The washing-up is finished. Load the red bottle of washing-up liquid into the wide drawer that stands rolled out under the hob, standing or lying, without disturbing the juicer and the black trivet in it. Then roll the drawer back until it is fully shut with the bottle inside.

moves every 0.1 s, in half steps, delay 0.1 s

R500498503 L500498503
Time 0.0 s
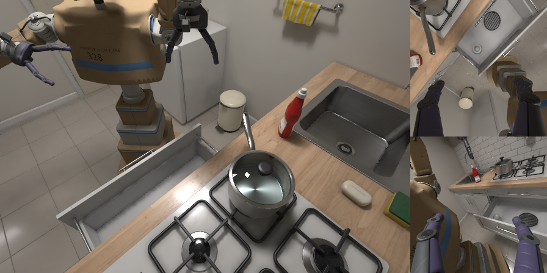C550 R366597415593535493478540411126t500426646i500574647e266610439 L489579394500600500400500504126t500575646i500426647e472523448

L511496499501508496500
L528492494503522487500e500506487
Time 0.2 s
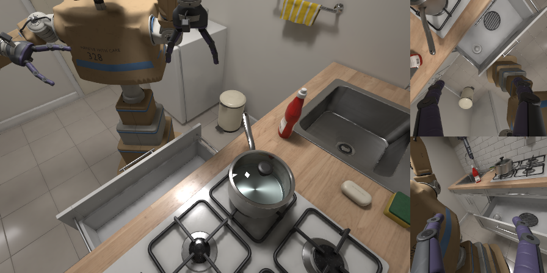C550 R366598415593535493478540411126t500426646i500574647e266610439 L489579393500600500400500504126t500575646i500426647e472523448

L549486485508544476500e500510477
L571478476516562467500e499518462
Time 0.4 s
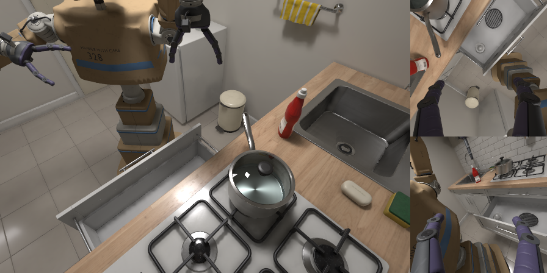C550 R366598415593535493478540411126t500426646i500574647e266610439 L493578392506600501401506515126t500575646i500426647e472524447

L589474470526570459500e497528442
L598474467537570452500e488538430
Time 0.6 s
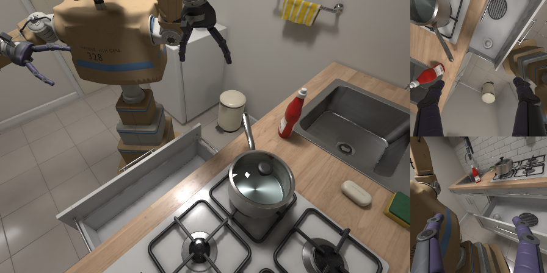C550 R365597415593535493478540411126t500426646i500574647e266610439 L501576389519598505409516538126t500575646i500426647e472525443

L600476466545562449500e477550419
L598478464548550444500e474562412
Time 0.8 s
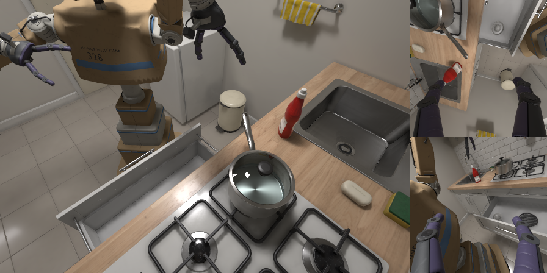C550 R366598415593535493478540411126t500426646i500574647e266610439 L512573386537592512424523561126t500575646i500426647e472529437

L600480466549536437500e474574409
L602482465546528430500e473592406
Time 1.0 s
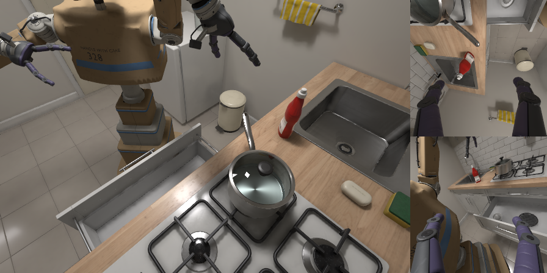C550 R366597415593535493478540411126t500426646i500574647e266610439 L523571382556580519440524576126t500575646i500426647e470534429

L584486469539522436500e484590425
L561488476529518449500
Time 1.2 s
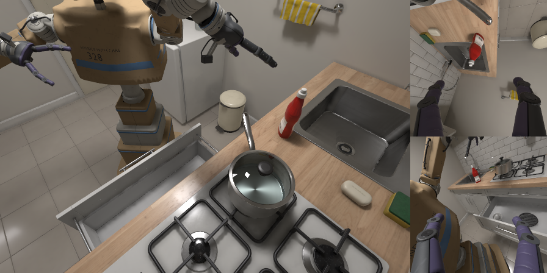C550 R366598415593535493478540411126t500426646i500574647e265610439 L533569379575561525452524585126t500575646i500426647e468542420

L545494487521514463500e497564458
L542498494518514471500e476574456
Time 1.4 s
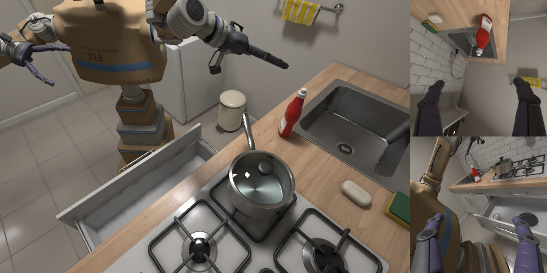C550 R366598415593535493478540411126t500426646i500574647e265610439 L539568376585547525461523589126t500575646i500426647e467550414

L540498493518514471500e463594454
L546498490520520470500e464628452
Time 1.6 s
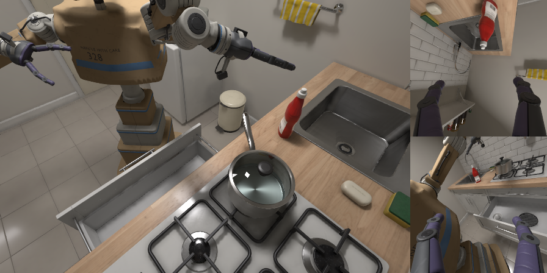C550 R366597415593535493478540411126t500426646i500574647e265610439 L544568376590537524467520592126t500575646i500426647e466557410

L557496485530532468500e474660458
L565492482538542464500e492670471
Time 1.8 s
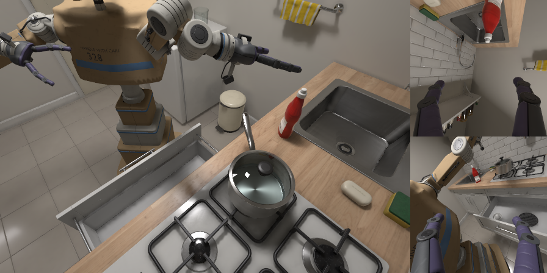C550 R365598415593535493478540411126t500426646i500574647e266610439 L549568374595526520476516596126t500575646i500426647e462569405

L568490484548550467500e519654492
L573490490560554468500e552640507
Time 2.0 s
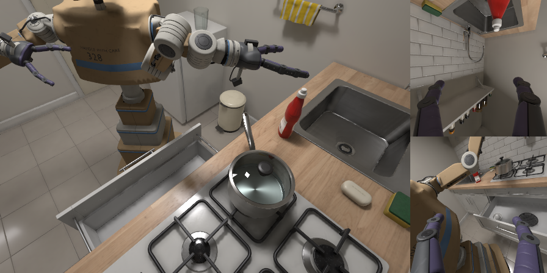C550 R365597415593535493478540411126t500426646i500574647e265610439 L556567371599512507492503600126t500575646i500426647e461585402

L566490496565554472500e599624526
L560490498565554472500e667608555
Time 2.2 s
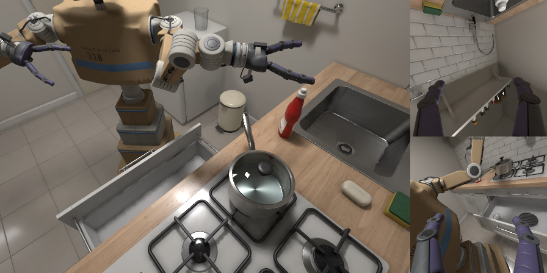C550 R365598415593535493478540411126t500426646i500574647e265610439 L563566369599503490510481598126t500575646i500426647e465600402

L554494499565554472500e703586590
L550500501566552470500e687564618
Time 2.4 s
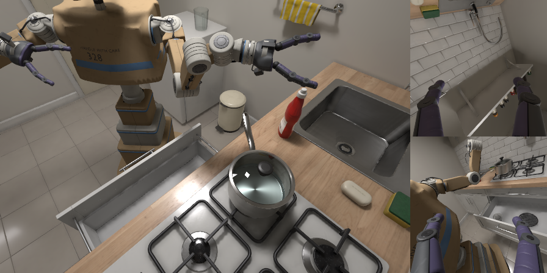C550 R365598415593535493478540411126t500426646i500574647e265610439 L568565368596498472525458587126t500575646i500426647e481611407

L542498504564550469500e641550621
L531494509557544468500e568548585
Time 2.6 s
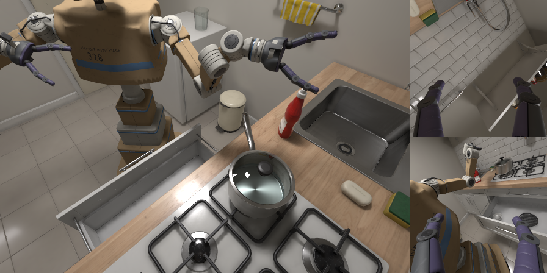C550 R366597415593535493478540411126t500426646i500574647e265610439 L574566367589496455533436570126t500575646i500426647e501617418

L526492512553542467500e502540527
L523494515547540465500
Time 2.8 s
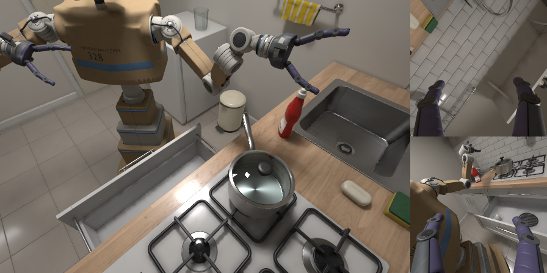C550 R366597415593535493478540411126t500426646i500574647e265610439 L577566367581498442534420550126t500575646i500426647e510622428

L522498517546540463500
L521500519543540460500
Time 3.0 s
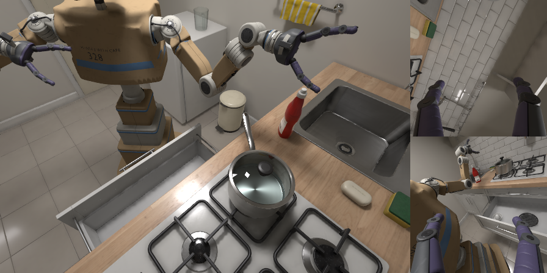C550 R366598415593535493478540411126t500426646i500574647e266610439 L579566368572500431529409531126t500575646i500426647e507624426

L519500522543542457500
L515500524544542456500
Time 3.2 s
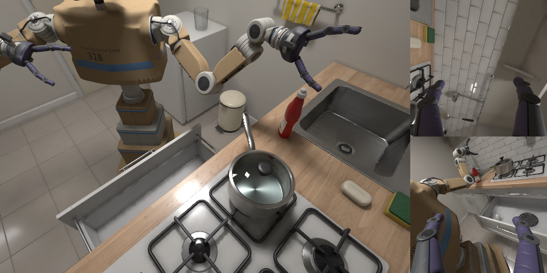C550 R366598415593535493478540411126t500426646i500574647e266610439 L581566369563502422519403513126t500575646i500426647e504619421

L512502530549542449500
L510502533546538450500
